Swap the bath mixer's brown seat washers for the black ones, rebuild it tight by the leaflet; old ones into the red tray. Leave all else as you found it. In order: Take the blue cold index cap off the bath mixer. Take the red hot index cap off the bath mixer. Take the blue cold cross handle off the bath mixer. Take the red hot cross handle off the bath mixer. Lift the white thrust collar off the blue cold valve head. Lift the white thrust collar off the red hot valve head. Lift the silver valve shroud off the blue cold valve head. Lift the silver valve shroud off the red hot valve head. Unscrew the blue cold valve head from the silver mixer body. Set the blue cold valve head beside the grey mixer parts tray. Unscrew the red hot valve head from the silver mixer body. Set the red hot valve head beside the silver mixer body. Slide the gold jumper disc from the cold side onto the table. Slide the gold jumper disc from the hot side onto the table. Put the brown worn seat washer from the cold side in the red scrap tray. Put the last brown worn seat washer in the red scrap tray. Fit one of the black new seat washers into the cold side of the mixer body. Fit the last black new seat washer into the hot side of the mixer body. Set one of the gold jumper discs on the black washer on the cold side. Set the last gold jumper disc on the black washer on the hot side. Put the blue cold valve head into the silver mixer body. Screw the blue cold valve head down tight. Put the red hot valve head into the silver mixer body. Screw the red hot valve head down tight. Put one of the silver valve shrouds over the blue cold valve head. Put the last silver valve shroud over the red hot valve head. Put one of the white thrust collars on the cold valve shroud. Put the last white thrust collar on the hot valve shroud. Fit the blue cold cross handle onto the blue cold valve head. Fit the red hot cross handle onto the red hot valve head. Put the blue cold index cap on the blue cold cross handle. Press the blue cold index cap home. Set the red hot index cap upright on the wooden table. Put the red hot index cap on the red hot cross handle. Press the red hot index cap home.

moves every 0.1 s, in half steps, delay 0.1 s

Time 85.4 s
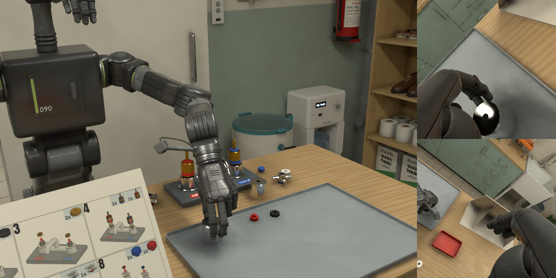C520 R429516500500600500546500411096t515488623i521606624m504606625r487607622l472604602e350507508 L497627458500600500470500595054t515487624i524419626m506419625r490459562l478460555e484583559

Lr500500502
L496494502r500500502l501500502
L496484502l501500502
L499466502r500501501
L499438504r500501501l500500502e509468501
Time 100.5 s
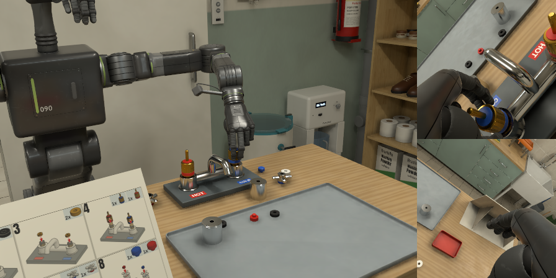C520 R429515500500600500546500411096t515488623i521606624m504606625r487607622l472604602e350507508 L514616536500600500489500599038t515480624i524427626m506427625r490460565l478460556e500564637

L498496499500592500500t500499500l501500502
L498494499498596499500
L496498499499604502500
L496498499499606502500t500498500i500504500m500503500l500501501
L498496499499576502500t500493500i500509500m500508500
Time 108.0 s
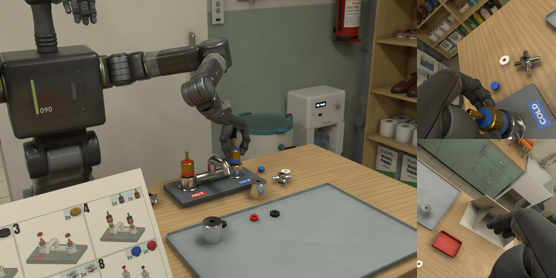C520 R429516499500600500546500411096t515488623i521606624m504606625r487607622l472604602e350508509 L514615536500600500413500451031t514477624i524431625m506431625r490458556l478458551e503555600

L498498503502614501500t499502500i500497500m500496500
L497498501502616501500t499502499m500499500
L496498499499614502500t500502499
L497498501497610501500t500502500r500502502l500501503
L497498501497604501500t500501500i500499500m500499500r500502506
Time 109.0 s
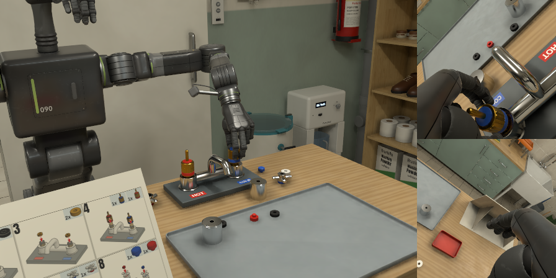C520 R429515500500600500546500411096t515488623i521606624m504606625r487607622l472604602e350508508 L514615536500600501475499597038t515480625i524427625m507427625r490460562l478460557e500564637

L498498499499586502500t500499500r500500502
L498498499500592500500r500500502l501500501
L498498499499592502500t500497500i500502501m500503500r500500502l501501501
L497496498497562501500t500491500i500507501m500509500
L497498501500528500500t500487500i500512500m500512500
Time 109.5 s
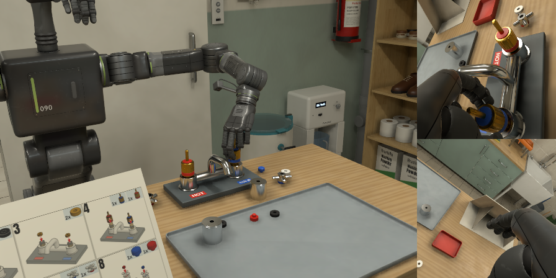C520 R429516500500600500546500411096t515488623i521606624m504606625r487607622l472604602e350507508 L514615536500600501551499586037t515479625i524427625m507428626r490460565l479460559e503562627

L496496502500508500500t501496499i500502499m500502499
L496498502500502500500t501485495i499505497m499505496r500500498l500500498
Lt503473490i498511496m499510494r500500497
Lt503470489i498514496m499514494r500500497l501500497
Lr500500497
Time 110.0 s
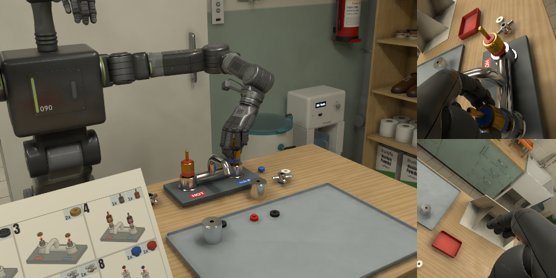C520 R429516500500600500546500411096t515488623i521606624m504606625r487607622l472604602e350507508 L514615536500600500561500579027t515474624i524431625m506432625r490460564l479461558e503562624

L497494501501478498500t504471489i498516495m500515494r500500497l501499498
L497496501501440498500r500500497l500500498
L497496501500414500500r500500497l500500498
L496494502498410499500
L497496501498414499500i498515496r500499498l500499498
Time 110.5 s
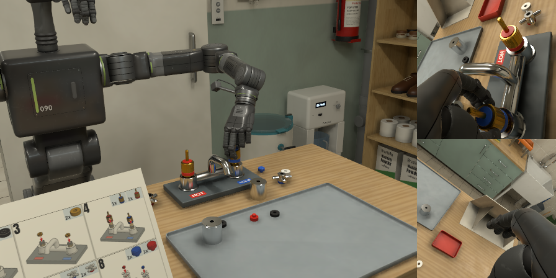C520 R429515500500600500546500411096t515488623i521606624m504606625r487607622l472604602e350507508 L514615536500600501530499595026t514474624i524432625m506433625r490460560l479461554e502563632

L497496501500418500500
L496496499500418500500
L496496499501418498500r499499499l500499499
L497496501501414498500
Re502500504 L498496499501404498500e511482457
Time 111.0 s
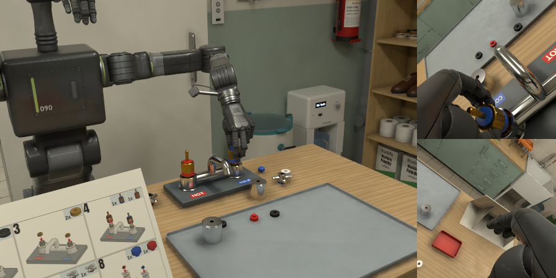C520 R429515500500600500546500411096t515488623i521606624m504606625r487607622l472604602e350507508 L514615536500600500458500591026t514473624i524432625m506432625r490459558l479459552e500564637

L498496499501396498500r500499499l500499499
L498496499501390498500
L498496499503384499500e512472393
L500496500503382499500
L500496500503382499500e498476386
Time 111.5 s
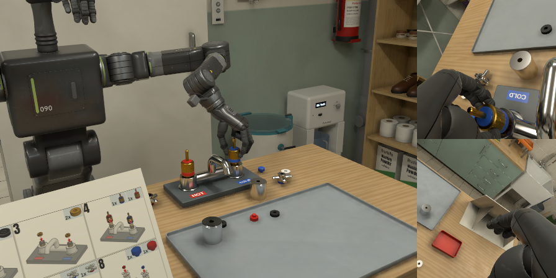C520 R429515500500600500547500411096t515488623i521606624m504606625r487607622l472604602e350507508 L514615536499600499402500522026t514474624i524432625m506433625r490458556l478458551e504559620

L500496500503384499500
Re501500503 L500496500503402499500t503481495i499509498m500508497e488478413
L500496500503446499500t501496500i500501500m500501500
L499496502503500499500t501501500i500499500m500499500
L499496502502556501500t501501500i500498500m500499500
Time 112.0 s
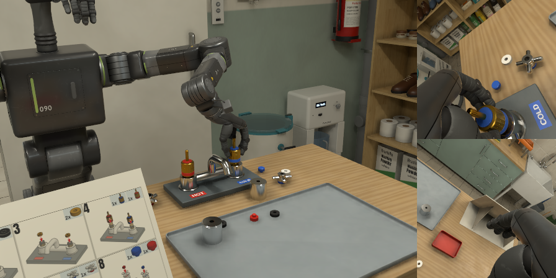C520 R429516499500600500547500411096t515488623i521606624m504606625r487607622l472604602e350507508 L514615536500600499419500441028t513475624i524432625m506432625r490458556l478458551e503554598

L499498502502594501500t501501500i500498500m500498500e507500576
L498498503500608500500t500501500i500497500m500498500
L496498502500610500500t501498500i500505500m500499500r500502510l501503509
L496496502500610500500i500511500
L496496502500596500500t501489498i499504499m500504499r500501506l500501506
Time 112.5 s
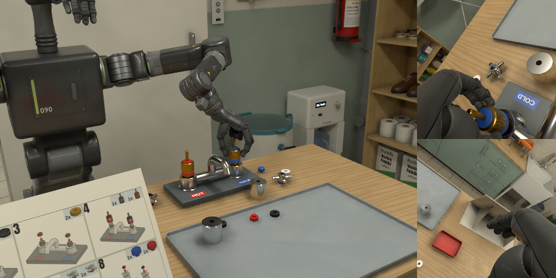C520 R429515500500600500546500411096t515488623i521606624m504606625r487607622l472604602e350508509 L514615536500600500401500511033t515478625i524430625m506430625r490459559l479459553e504556616

L497496501500560500500t501478494i498506497m500510497r500499499l500499499
L497498501500508500500t502468489i498513495m499514495r500500497e496494509
L499496502500448500500t501472490m499512495r500500497l501500497
L500496500500404500500t500480494i499509497m500508497r500500497l501499498
L500496500501388498500r500500497l501499498
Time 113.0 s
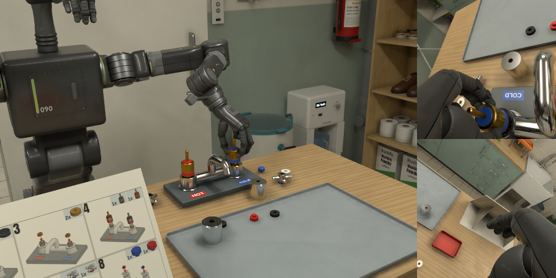C520 R429515500500600499546500411096t515488623i521606624m504606625r487607622l472604602e350507509 L514615536499600500408499539026t515474624i525432625m505432624r490460563l479460557e503558624

L500496500501382498500t502477493i498511497m500509497r500500497l500500498e497480391
L500496500501382498500t504474491i498512497m500511496l500500498
L499496502501402498500t502484496i498507498m500507498l500500499e490492417
L499496502503448499500t501497500i500501500m500501500r500500501l500500501
L501496503502502501500t501501500i500499500m500499500
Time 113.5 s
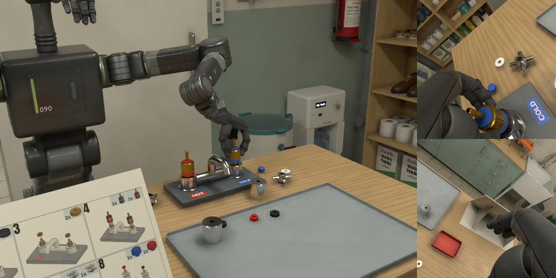C520 R429516499500600500546500411096t515488623i521606624m504606625r487607622l472604602e350507509 L514615536500600500416500446026t513474624i524433625m506432624r490460559l479459554e503554599

L498496503500558500500t501501500i500498500m500498500
L498496503500596500500t501501500i500497500m500498500
L498498503500612500500t500501500i500497500m500497500e506510600
L496498502499616502500t500502500m500498500
L494498501499614502500t499501499m500499500
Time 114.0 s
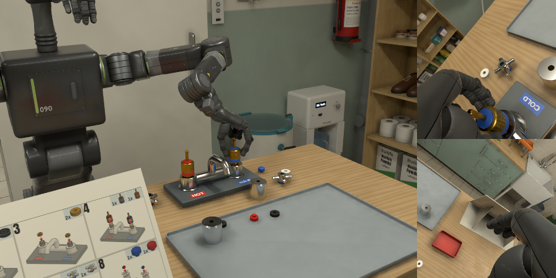C520 R429516500500600500547500411096t515488623i521606624m504606625r487607622l472604602e350507509 L514615536500600500400500493034t514478625i525430625m506429625r490460560l478460555e504555611

L497498501500612500500t500502499r500500501l501500501
L497496501498608499500t500501500i500499500m500499500r500500502l501501502
L497496501498604499500t501500500i499498500r500499503l500501503
L497496501497594501500r500499503
L498496499497590501500r500500502l500500502
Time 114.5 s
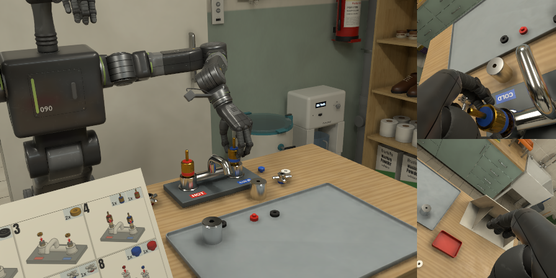C520 R429515500500600500546500411096t515488623i521606624m504606625r487607622l472604602e350507508 L514615536500600501438499578037t514480624i524428625m506428625r490460562l479460557e501562634

L498496499499586502500r500500502
L500498500499584502500l500500501
L498498499497584501500r500500502e507492478
L498498499497588501500
L498496499500594500500
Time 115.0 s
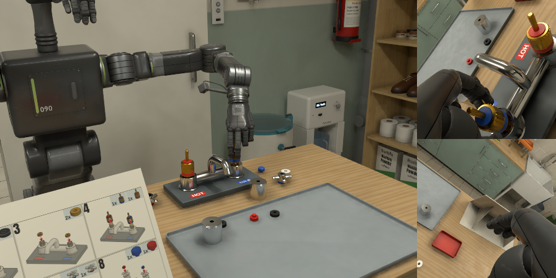C520 R429515500500600500546500411096t515488623i521606624m504606625r487607622l472604602e350507508 L514615536500600501510499599037t515480624i524427625m506427625r490459566l478461559e501563635

L498498499500600500500t500497500i500503500m500503500
L498496499500606500500t500491500i500509500m500509500
L497496498499596502500t500489500i500511500m500511500
L496496499499560502500t500490500i500499500m500499500
L498498503500508500500t501492498i499503499m500502499r500500499
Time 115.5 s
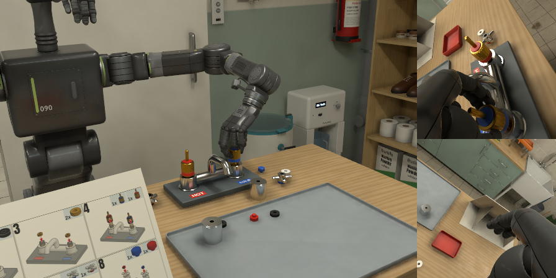C520 R429516499500600500546500411096t515488623i521606624m504606625r487607622l472604602e350507508 L514615536500600500583500557028t515476625i524432626m506433626r490460566l478461559e504561616

L498498503501446498500t501480493i498509497m500507496r500500497l501500498e498496554
L496498502501406498500t503471489i498516495m500515494
L496498502499394497500r500500497l501500497
L497496501498398499500t504471489i498517495m500515494r500500497
L497496501498404499500l500500498
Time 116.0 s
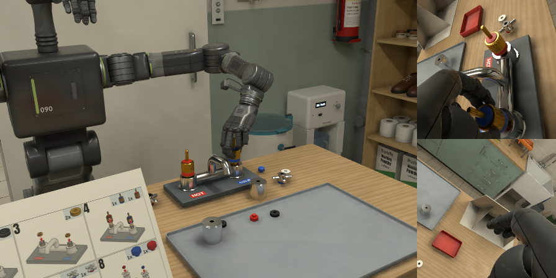C520 R429515500500600500546500411096t515488623i521606624m504606625r487607622l472604602e350507509 L514615536500600501551499586026t514473624i524432625m506432625r491460563l479461557e503562627

L497496501498412499500r500500497l500500498
L496496499498416499500
L496496499500416500500i497516496r499500497l500499498
L497496501500416500500
L498496499501412498500e507490483
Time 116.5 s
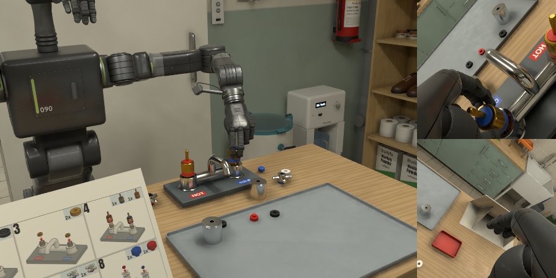C520 R429515500500600500546500411096t515488623i521606624m504606625r487607622l472604602e350507509 L514615536500600500474500597026t514473624i525432625m507432625r490460559l479460554e500564637

L498498499501406498500t505471489i497516495r500499498l500499498
Re501498503 L498498499501400498500e513474439
L498498499500392500500
L498498499501388498500m499515495r500498499
L498498499501384498500e507474390
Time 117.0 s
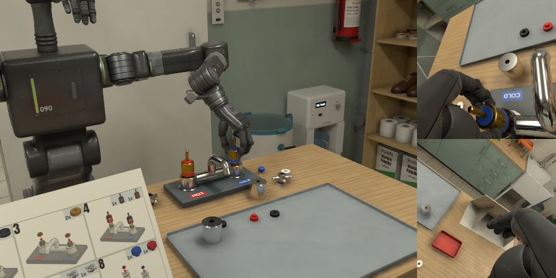C520 R429516500500600500546500411096t515488623i521606624m504606625r487607622l472604602e350507509 L514615536499600500410500544026t516473624i524431625m507433625r490459557l478459551e503560626

Re507504500 L498498499501382498500
L498498499503382499500e493480390
L498496499502392501500e488482409
L500494500502434501500
Re500500500 L499492502e494486480
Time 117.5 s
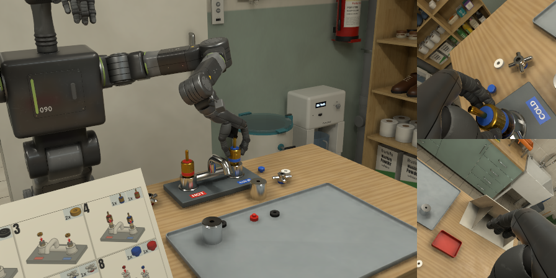C520 R429516499500600500546500411096t515488623i521606624m504606625r487607622l472604602e350508509 L514615536500600500415500448026t516474624i524432625m506434625r490457556l478459551e503554599

L498490503500496500500e496484495
L499488502e498492499
Lt502470489
hold
hold
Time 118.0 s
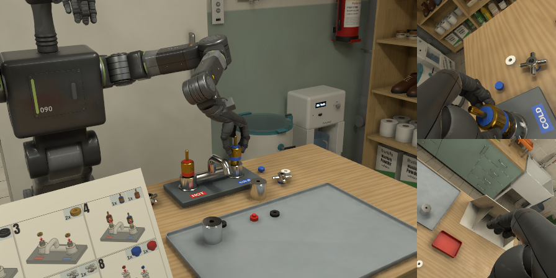C520 R429516500500600500546500411096t515488623i521606624m504606625r487607622l472604602e350508509 L514613536500600500421500439026t516474624i524432625m506434625r490457556l478459551e502552597

hold
hold
L496482502
L497464501t501471489e496478502
L499440497500502500500e492460502
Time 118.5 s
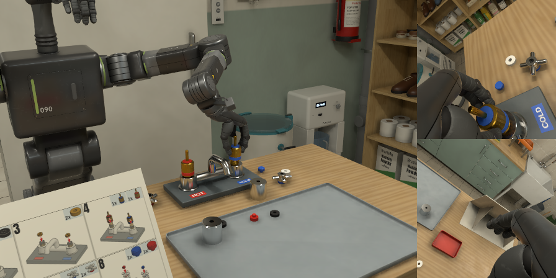C520 R429516500500600500546500411096t515488623i521606624m504606625r487607622l472604602e350508509 L514613536500600500421500439026t516474624i524432625m506433625r490457556l478459551e502552597

L504428493500508500500e492462502
L512440486500516500500e495478504
L519464479500524500500e497488498
L526490472501532498500e498496499
L531506468501536498500
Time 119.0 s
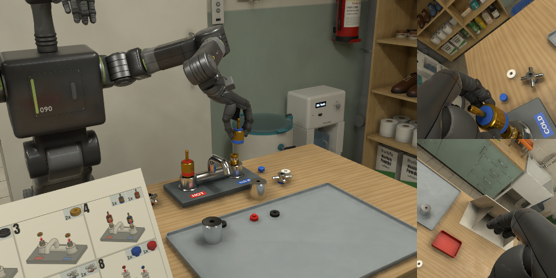C520 R429516500500600500546500411096t515488623i521606624m504606625r487607622l472604602e350508508 L517600533500600500415500447026t514473624i524432625m506433625r490457556l478459551e501545598

L532514466500538500500
L532516466500540500500
L531514468498538499500
L531516468498538499500
L532516466498538499500
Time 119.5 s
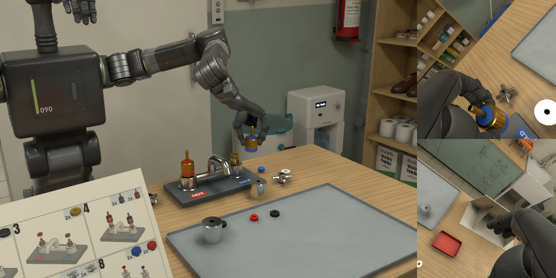C520 R429516500500600500546500411096t515488623i521606624m504606625r487607622l472604602e350508509 L526603524500600501402500478026t514473624i524432625m506433625r490457556l478459551e501547597

L530516465498538499500
L530516465498538499500
L532514466498540499500
L532514466497540501500
L532514466497538501500
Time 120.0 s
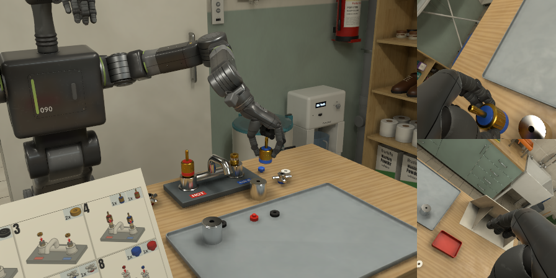C520 R429516500500600500546500411096t515488623i521606624m504606625r487607622l472604602e350508509 L535608515500600501401500513026t514473624i524432625m506433625r490457556l478459551e502551597

L531516468498538499500t505471489
L530514465498538499500
L530516465500538500500
L530514465500538500500
L530514465497538501500
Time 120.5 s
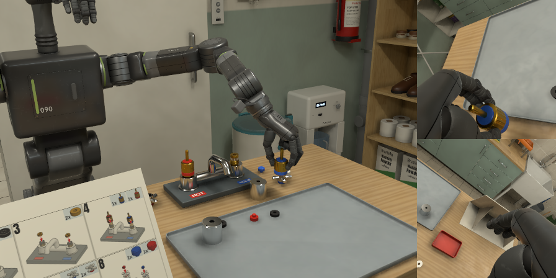C520 R429515500500600500546500411096t515488623i521606624m504606625r487607622l472604602e350508508 L544613507500600501411499546026t515473624i524432625m506434625r490457556l478459551e502555594

L530516465497538501500e493522471
L528526468498536499500e492526461
L526534472498532499500e489532459
L518548480498524499500
L509552489498514499500
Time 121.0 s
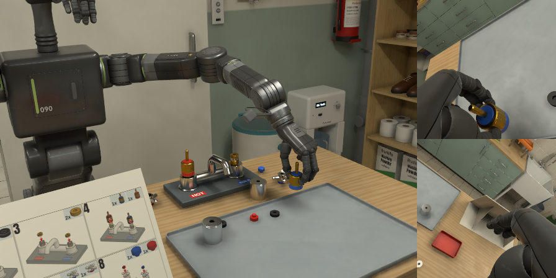C520 R429516500500600500546500411096t515488623i521606624m504606625r487607622l472604602e350508508 L552620498500600501430499572026t515473624i524432625m506434625r490457556l478459551e500561585

L501544496
L498526499t502478493i498513497m500510496
L496508499t501492498i499504499m500504499
Lt500501500i500499500m500499500
Lt500501500
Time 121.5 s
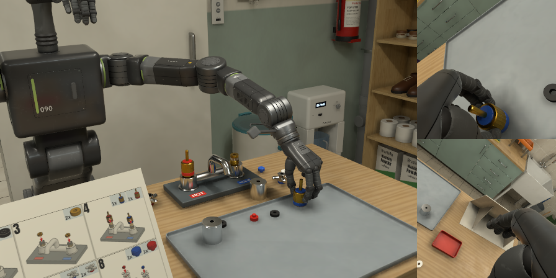C520 R429515500500600500546500411096t515488623i521606624m504606625r487607622l472604602e350507508 L554630496500600501435500576027t515474624i524431626m506434625r490457556l478459551e499567582

Lt500501500i500498500m500498500
L497498501t500501500i500498500m500498500
Lt500505500i500495500m500494500r500501501l500501501
Lt500508500i500494500m500492500r500503503l501502503
Lt500506500i500496500r500502506l501502505
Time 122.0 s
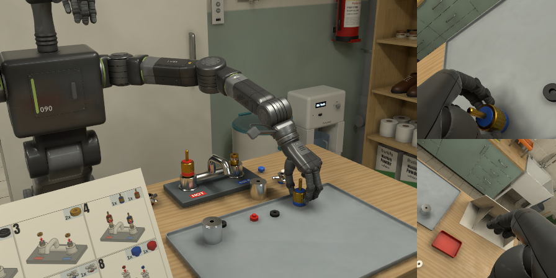C520 R429516500500600500546500411096t515488623i521606624m504606625r487607622l472604602e350507508 L554630496500600501435500576034t515478624i524427626m506429625r490458556l478459551e499568582

Lt500502500m501497500r500500505
L497496501500498500500r500500503
Lr500500502l500500502
Lr500500502
L498486503r500500502l500500502
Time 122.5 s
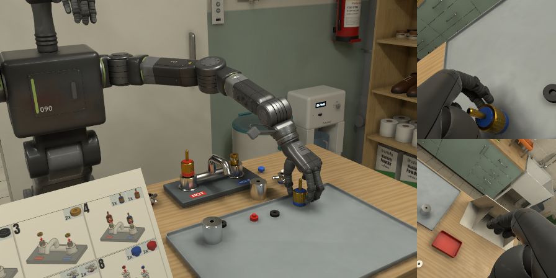C520 R429516500500600500546500411096t515488623i521606624m504606625r487607622l472604602e350507508 L554630496500600501434500575044t515483624i524423626m507423625r490460563l479461557e499568581

L498472503r500500502
L496446502r500500502l500500502
L492420502
L480412506500506500500e505454522
L461418513500512500500e509454537
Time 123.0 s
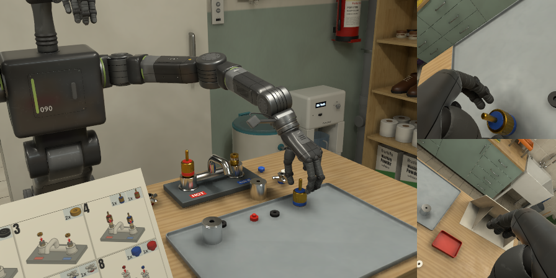C520 R429516500500600500546500411096t515488623i521606624m504606625r487607622l472604602e350507508 L554620496500600501434500575044t515483624i524423626m507423625r490460566l478461559e500563583

L434438521500518500500
L412458528500522500500
L399476534502528501500
L393482535501530503500
L390486533501530503500
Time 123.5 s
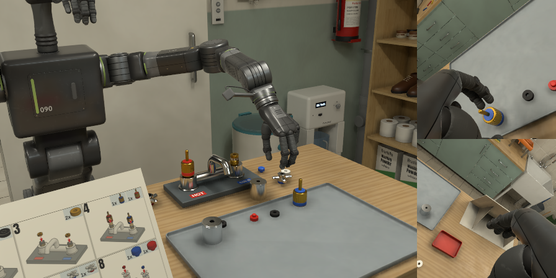C520 R429515500500600500546500411096t515488623i521606624m504606625r487607622l472604602e350508508 L537607502501600500448500585044t515483624i524423626m507423625r490459566l478461560e503555598

L390486533499530502500
L390486533500530500500
L390486536502530501500e500498540
L392484534501530503500e499492535
L392486534501530503500e500500526
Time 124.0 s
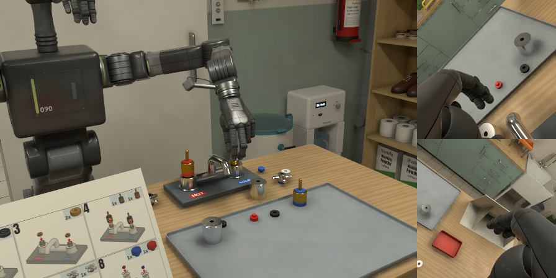C520 R429516500500600500546500411096t515488623i521606624m504606625r487607622l472604602e350508508 L509603510501600500472500596044t515483624i524423626m507423625r490459566l478461560e504555612

L395488532502530501500e500504522
L404488530502528501500e499500516
L423490523502522501500
L447492515501514503500
L468494508501508503500
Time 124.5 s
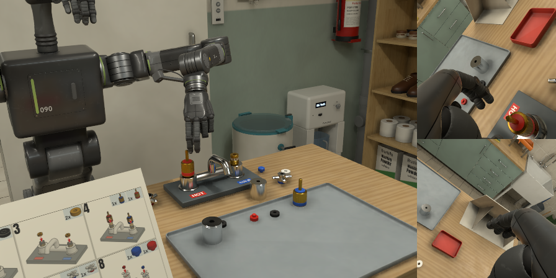C520 R429516500500600500546500411096t515488623i521606624m504606625r487607622l472604602e350508508 L485601517501600500496500600044t515483624i524423626m507423625r490459566l478461560e504555617

hold
hold
L497498501500500500500
hold
L497502501
L494514501
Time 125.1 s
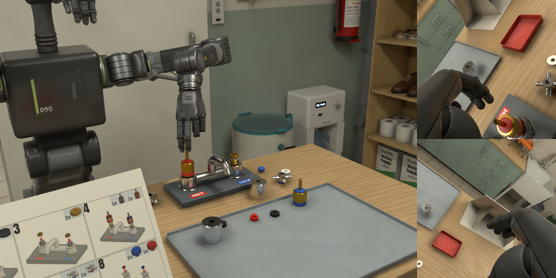C520 R429516500500600500546500411096t515488623i521606624m504606625r487607622l472604602e350508508 L481600518500600500499500600044t515483624i524423626m507423625r490459566l478461560e504555617

L493532500498500499500
L493554500
L494566501
L496556502
L497538501t500496500i500505500m500504500
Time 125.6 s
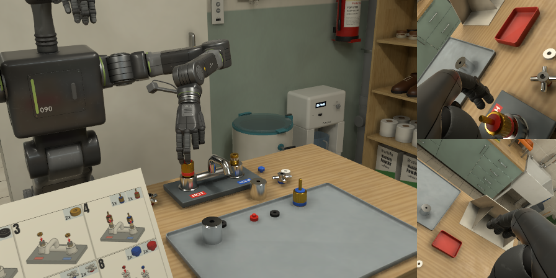C520 R429516500500600500546500411096t515488623i521606624m504606625r487607622l472604602e350508508 L480611518500600500499500600044t515483624i524423626m507423625r490459566l478461560e504558617

L497518501t500491500i500510500m500510500
L497504501t500489500i500513500m500512500
Lt500489500i499512500m500512500
L497496501500488500500t500502500i499507500m500500499
L497498501500458500500t501491498i499504498m499506497l501500499
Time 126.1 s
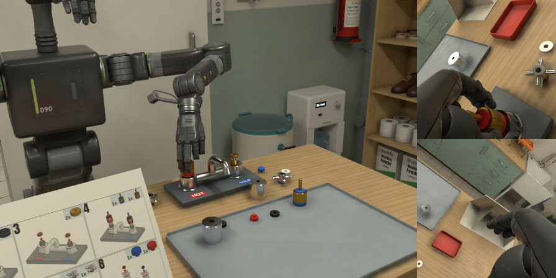C520 R429515500500600500546500411096t515488623i521606624m504606625r487607622l472604602e350508508 L480616518500600500499500600027t515476625i524435626m507431627r490459566l478461560e504560616

L498498499501428498500t502477493i498510496m499513494r500500497l501500497
L501498498501410498500t504466487i497515494m499519492
L504496498500398500500t506466486i497515494m499520491r500500497l501500497e494484425
L507496500500392500500t506468487i498513495m498521491r500500497l501500497
L509496501501390498500t509469488i498511496
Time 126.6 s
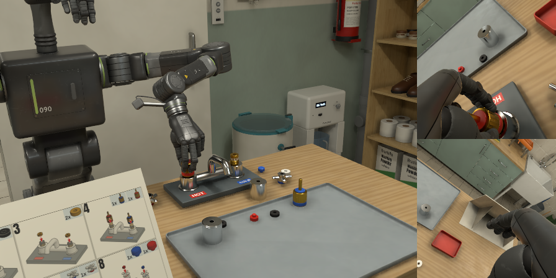C520 R428515499500600500546500411096t515488623i521606624m504606625r487607622l472604602e350508509 L479616517499600500443500582022t511472624i523440624m508430626r490460563l479461557e504558606

L509496504502390497500t510469487m497522491r500500497l500500498e475490393
L506496506503390499500t505469487i498512495r500500497l500500498e469486398
L501496506503392499500e463472407
L499496504503394499500t498474490i498512496m501516494e456448414
L498494506503428499500t498489497i499505499m501507498e462450444
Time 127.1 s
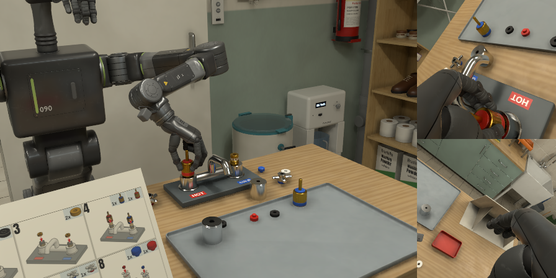C520 R429516499500600500546500411096t515488623i521606624m504606625r487607622l472604602e350507509 L481616516500600499400500500020t521471624i524439624m505433625r491460559l479461553e498554582

L497494505503476499500t499501500i499499500m499500500r500500501l500500501
L495496504502534501500t500501500i499499500m499499500
L492498504502582501500t500501500i499498500m499499500
L492498504500608500500t499502500i500498500m500498500e531492580
L492498504500614500500t498504500i500496500m500496500e533500596
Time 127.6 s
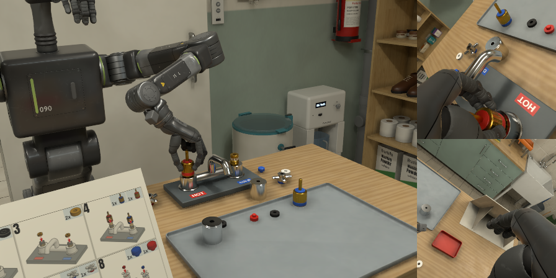C520 R429516500500600500547500411096t515488623i521606624m504606625r487607622l472604602e350507508 L481616517500600500400500495026t522474624i524436625m505431626r491460559l479461554e496548580

L492496502502616501500t495506500i500492500m501494499r500500502l500500503e535510611
L493496503502616501500t493506500i500491499m501497499
L493498503500610500500t495503501i500495500m501500500r500500502l500500503
L495496504497604501500t498500500i500499500m501501500r500500502l500500503e510520590
L495496504497596501500l500500502
